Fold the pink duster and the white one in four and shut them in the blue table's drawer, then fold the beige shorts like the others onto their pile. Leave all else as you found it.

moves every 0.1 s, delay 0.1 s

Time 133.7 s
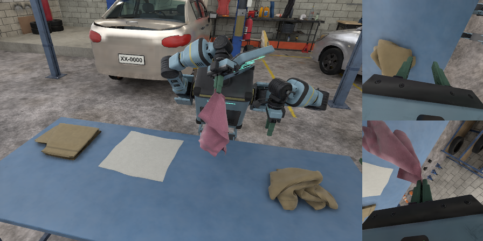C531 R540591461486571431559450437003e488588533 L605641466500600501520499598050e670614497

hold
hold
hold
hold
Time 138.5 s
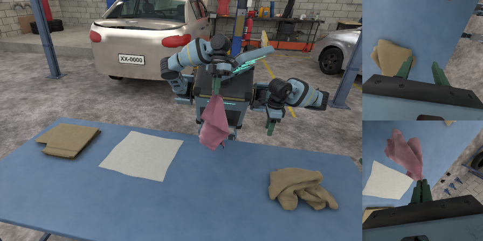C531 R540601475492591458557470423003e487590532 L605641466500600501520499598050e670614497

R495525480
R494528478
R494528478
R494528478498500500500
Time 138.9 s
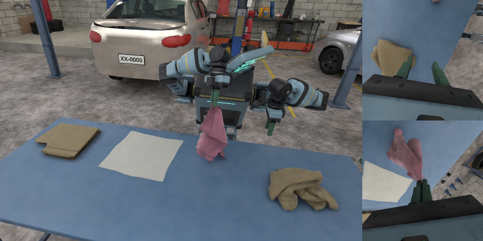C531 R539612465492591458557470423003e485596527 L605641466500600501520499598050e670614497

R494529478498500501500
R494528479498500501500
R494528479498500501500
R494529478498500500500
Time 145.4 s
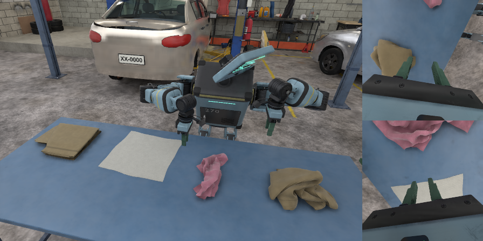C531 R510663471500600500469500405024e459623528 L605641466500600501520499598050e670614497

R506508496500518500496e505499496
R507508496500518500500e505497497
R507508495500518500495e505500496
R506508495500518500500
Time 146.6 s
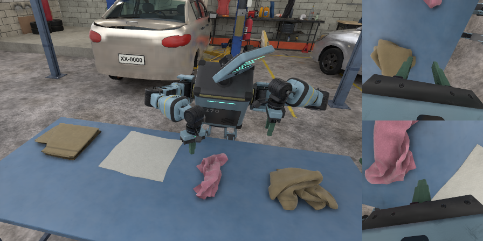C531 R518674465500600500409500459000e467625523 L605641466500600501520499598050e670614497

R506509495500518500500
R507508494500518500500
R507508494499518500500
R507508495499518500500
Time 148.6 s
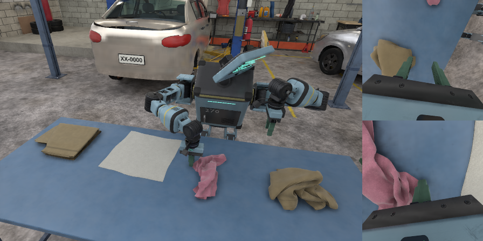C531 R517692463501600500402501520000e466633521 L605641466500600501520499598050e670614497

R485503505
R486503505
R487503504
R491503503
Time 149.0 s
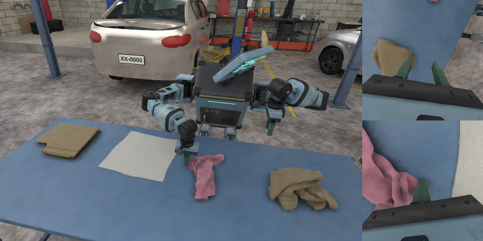C531 R511692465501600500402501520000e461633525 L605641466500600501520499598050e670614497

R494503502
hold
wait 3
R499500500
R499496500
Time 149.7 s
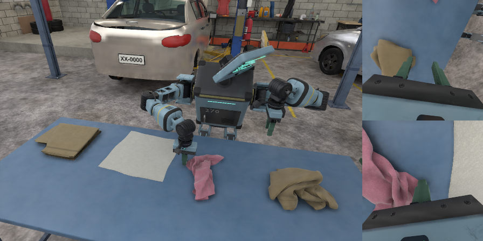C531 R510692466501600500402501520000e460633525 L605641466500600501520499598050e670614497

R501491499
R504487499500500500528
R507489498
R509493498500500500539
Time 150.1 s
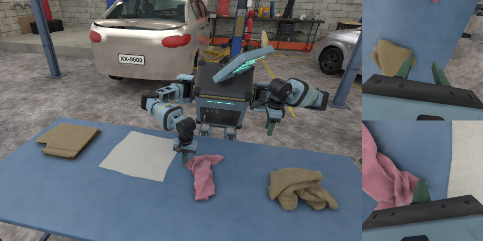C531 R511688465500600500402500520011e461631525 L605641466500600501520499598050e670614497

R509497498
R507499498
R504500499
hold
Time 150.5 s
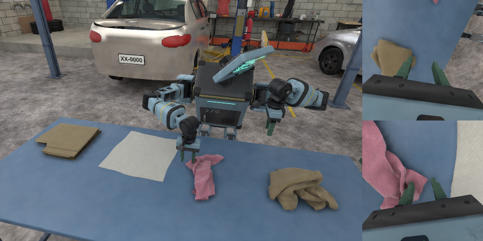C531 R514687465500600500402500520042e464630523 L605641466500600501520499598050e670614497

R500500500
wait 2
L500500500500499500500
R501500500 L500500500500496500500
L500500501500493500500
R502500500 L500501502500489500500
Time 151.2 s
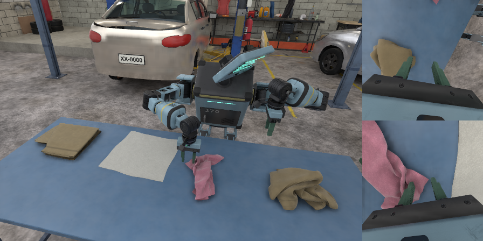C531 R514687465500600500402500520042e464630523 L605641466500600501516499599050e670614497

R503501500 L499502502500486500500
R503501501500500500497 L497502503500483500497e501496502
R503501501 L496503503500481500500
R503501501 L495504504499481500500
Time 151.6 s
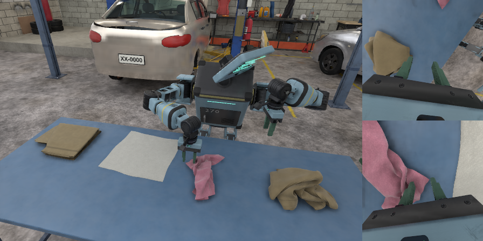C531 R515687465500600500402500520039e464630523 L604641467500600501494499600047e670613497

R503502500 L493506504500481500500
R503501500 L492507503500481500500
R502501500 L491508503500481500500
R502502501500500500497 L490509504500481500500e496496500
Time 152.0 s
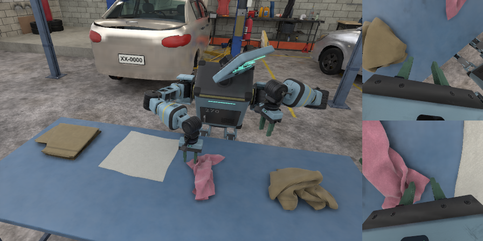C531 R517687465500600500402500520039e465631523 L602644468500600500469500595047e669613497

L489510505500481500500
R501502500 L488510505500481500497
L487512504500481500500
R500502500 L486513504500481500500
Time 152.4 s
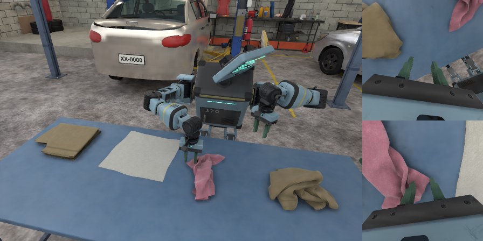C531 R517688465500600500402500520036e465631522 L597648470500600500443500582044e667612496

R500502500 L485513505500480500500
R500502500 L484514505500480500500
R500502500 L483515505500481500500e488497497
R500503500 L482515505500481500500
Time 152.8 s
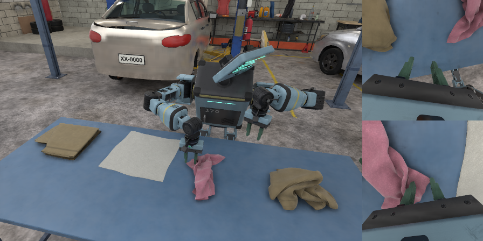C531 R517689465500600500402500520036e465632522 L589655472500600500419500559044e661612494

R500503500 L481515505500481500500
R500503500 L481517505500481500500
R500503500 L481518505500481500500
R500503500 L480518505500481500497
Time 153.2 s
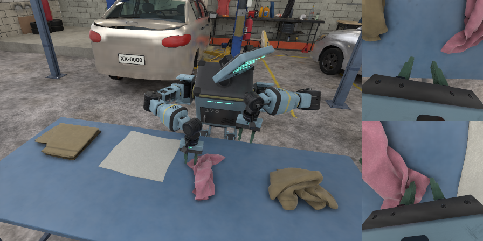C531 R517690465500600500402500520036e465632522 L582661473500600500407500537044e657612492

R500503500 L478519506500481500500
R500503500 L476522506500482500500e479500496
R499503500 L471528507500483500500
R499503500 L466532508500484500500
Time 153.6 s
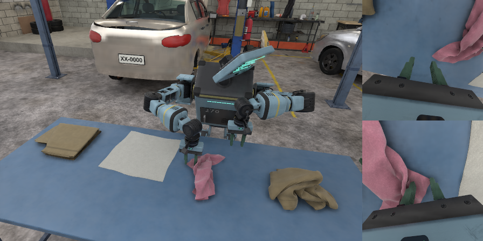C531 R517691465500600500402500520036e465633522 L571671475500600500400500506041e645613489

L467532507500487500500
R500503500 L472527506499490501500
L480519504499493501500
L488511503500496500500
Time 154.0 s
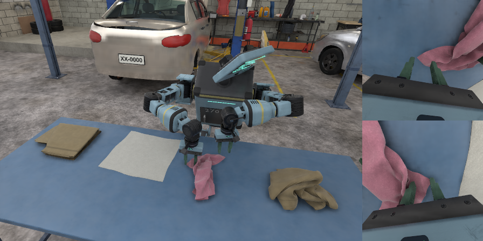C531 R517692465500600500402500520036e465633522 L558684478500600500401500488041e633618486

L495505501500498500500
hold
hold
L500502500
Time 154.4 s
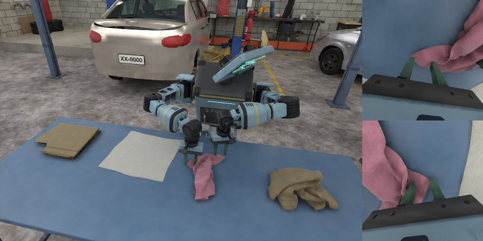C531 R517692465500600500402500520036e465633522 L556685478500600500401500485041e632619486

L500503500
L501506500500499500500
L502508500500498500500
L502509500500498500500
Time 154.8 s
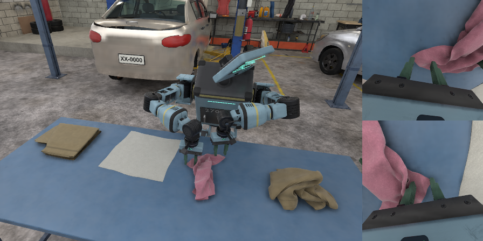C531 R517692465500600500402500520036e465633522 L556687478500600500401500484041e632620485

L501509500
L500509500500499500500e500500500
L500508500
L500506500
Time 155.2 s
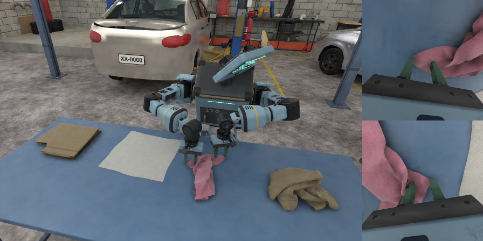C531 R517692465500600500402500520036e465633522 L556691478500600500402500482041e632621485

L500505500
L500503500500500500497
hold
hold
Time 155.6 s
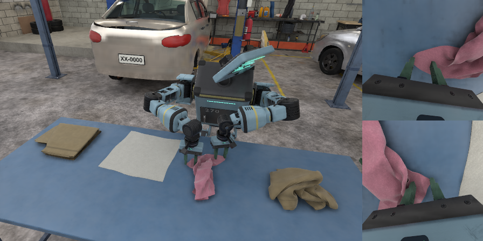C531 R517692465500600500402500520036e465633522 L556692478499600500402499482039e632621485

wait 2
R500503500500500500496 L500503499501500499497
R501503500500500500492 L499503499501500499490
L499503500500500500495
R501503499501500500497 L499503500500500500490
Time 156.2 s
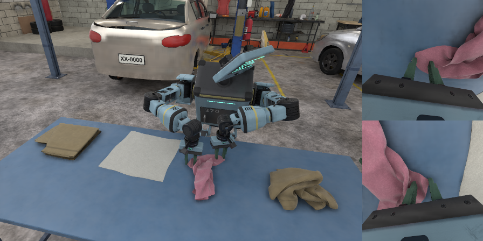C531 R517692465500600499402500520029e465633522 L556692478499600500402499482029e631621485

R502503499 L499503499500500499497
R502503499500500500497 L498503499
L498503500501500500497
R501503500500500500496 L499503500501500500490
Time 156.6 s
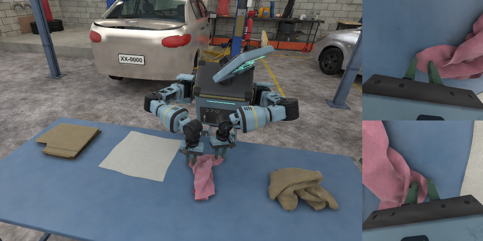C531 R518692465500600500402500520023e465633522 L555692478500600500402499482026e631621485

L499503500
R501503500
hold
hold
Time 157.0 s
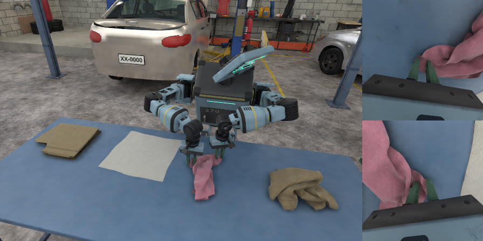C531 R518692465500600500402500520019e466633522 L555692478499600500402499482018e630621485

hold
R501503500500500500496 L499503499500500500497
R501503499500500500491 L499503499500500500494
R501503499 L499503500
R501503500 L499503500
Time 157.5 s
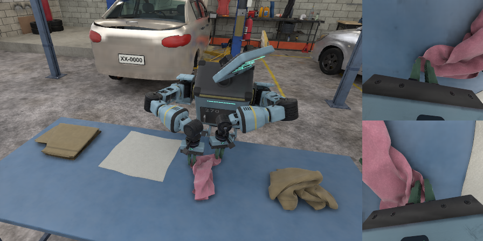C531 R519692465500600499402501520011e466633522 L554692478499600500402499482012e630622485

hold
hold
R500503500501500500495 L500503500501500499494
R500503500501500500495 L500503500501500499494
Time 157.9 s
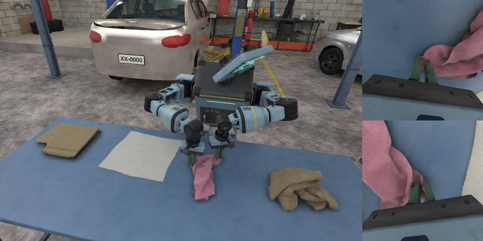C531 R519692465500600500402500520004e466633521 L554692478499600500402499482002e629622485

R500504500
L501503500500500500500
hold
hold
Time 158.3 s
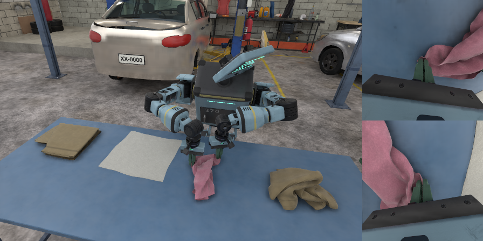C531 R519692465500600500402500520004e466633521 L554692478499600500402499482002e630622485

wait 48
R500501500500499501500 L502500499500501499500
R499497501500497501500 L504496498500502499500
R498490502500495500500 L508488496501504500500
R497481502500493500500e498489503 L511479495501506500500
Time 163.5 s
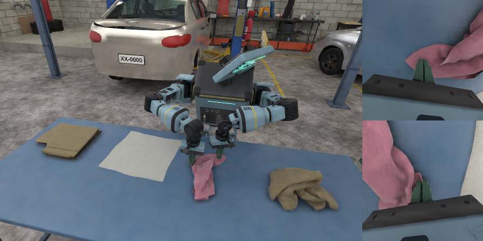C531 R518690465500600500401500516003e466632522 L556690477500600500401500485001e631621485

R496474502500491500500e498485504 L513472494500508500495e508494501
R495471503500489500500e498485505 L514468492500510500500e516486504
R495469503500488500500 L515467490499511500500e516482506
R497467503500487500500 L514466490498511500500e513483506
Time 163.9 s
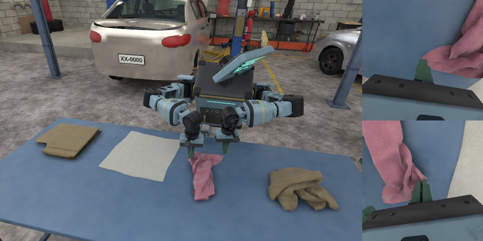C531 R517679466500600500400500503003e465627523 L561678474500600500400500497000e636617486

R497468502497488501500 L512468490496511500500
R497469501494490503500 L510469488494511500500
R497469501493490504500 L510469487492512500500
R497469501493490504500 L509468486492512500500
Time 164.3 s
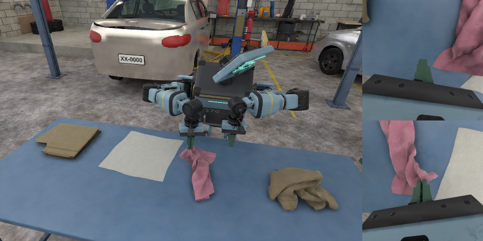C531 R515664467497600492401496484003e463619527 L567662469499600491401501516000e643610490

R497470500493490504500 L508470486492511500500
R498469500493490504500 L507471485492511500500e507487507
R498470501494490503500 L506471485492511500500e506487507
R498470500493490503500 L505472485492511500500
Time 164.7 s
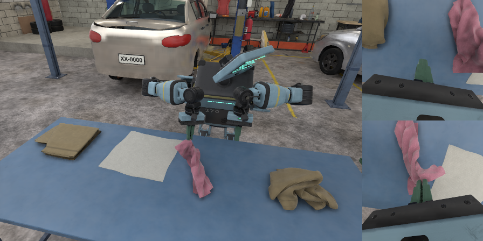C531 R514650467494598481405489470003e462613530 L571649463497598480406504533000e646604493

R498471500493491504500 L504473484492511500500e504499501
R499473500494491504500 L503475484493511499500e502503499
R500477500494492503500 L502480486494509500500
R500482500495494502500 L500484490495507500500
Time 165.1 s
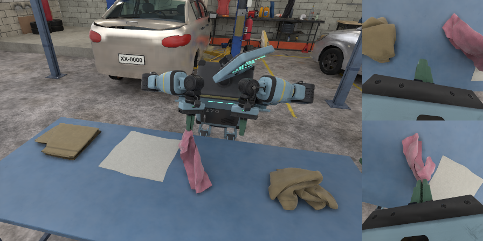C531 R514639467493595470411481459003e462608533 L572639457494595470412509546000e648604494

R500488500497496501500 L500489493496505500500
R500493499498497501500 L499494496498503500500
R500497499 L500497497499501500500
L500499499
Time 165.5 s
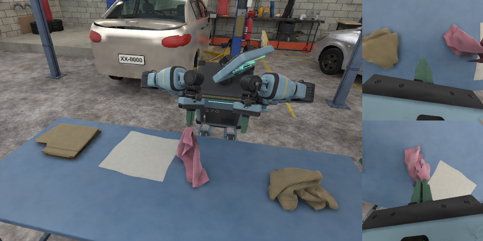C531 R514635467493594466413478456003e461607534 L572635455493594467414511550000e648603494

hold
hold
hold
R500500500
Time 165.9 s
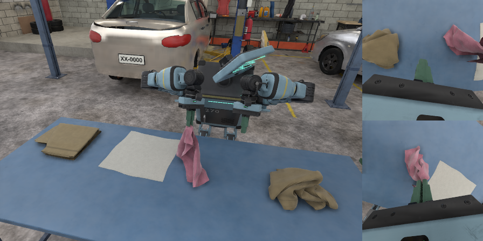C531 R514635467493594466413478456003e461607534 L572635455493594467414511550000e648603494

hold
hold
hold
hold
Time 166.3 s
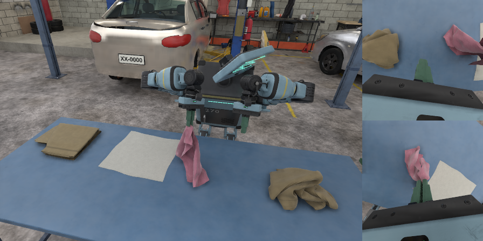C531 R514635467493594466413478456003e461607534 L572635455493594467414511550000e648603494

hold
hold
hold
hold
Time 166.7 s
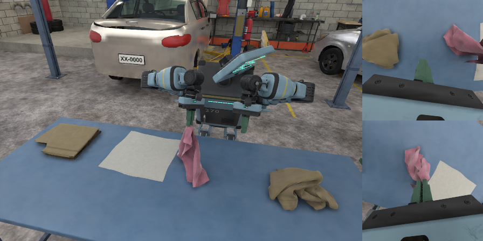C531 R514635467493594466413478456003e461607534 L572635455493594467414511550000e648603494

hold
hold
hold
hold
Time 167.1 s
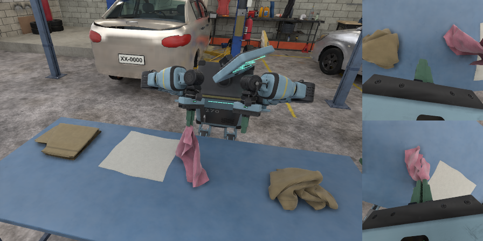C531 R514635467493594466413478456003e461607534 L572635455493594467414511550000e648603494

hold
hold
hold
hold
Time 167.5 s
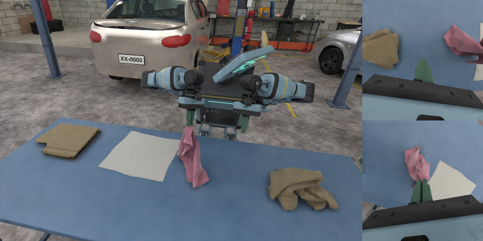C531 R514635467493594466413478456003e461607534 L572635455493594467414511550000e648603494

hold
hold
hold
hold
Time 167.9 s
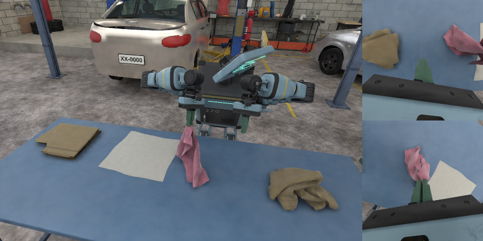C531 R514635467493594466413478456003e461607534 L572635455493594467414511550000e648603494

hold
R501502501 L501500500500501500500
R502506503501499500500 L503501501500502500510
R505512505502497500500 L506502502501503499507
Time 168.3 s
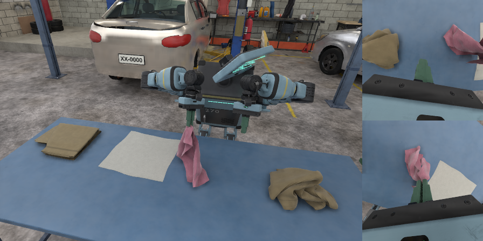C531 R514636468493594467413478456003e461607534 L573635455493594467415511551003e649604494

R507517507503495500500 L509502502502503498507
R509522509505494500500e498505499 L512503502502504498500
R511527512506493501500 L514504503502506498507
R512528514505493501500 L516504504502507498500
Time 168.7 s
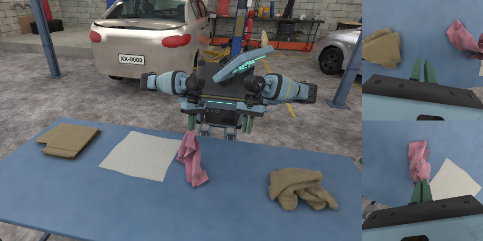C531 R517644471495596471417480448003e460609533 L577636456493595469418512556016e651604494

R512530515505492500500 L517504503502507498506
R512529515506492500500 L516504503502506498500
R512529516506492501500 L516504503502506497506
R512528517506492500500 L516505504502507497500e513502503
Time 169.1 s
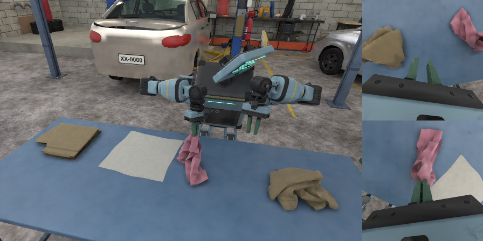C531 R522657478496598479424483437003e460614531 L584638458493596473425513564028e658607495

R512528517506492500500 L516505504503507498505e512502503
R512527517506492500500 L516504503503506498500
R513528518506492499500 L517504503502506497506
R513527519506492499500 L516504503502507497500
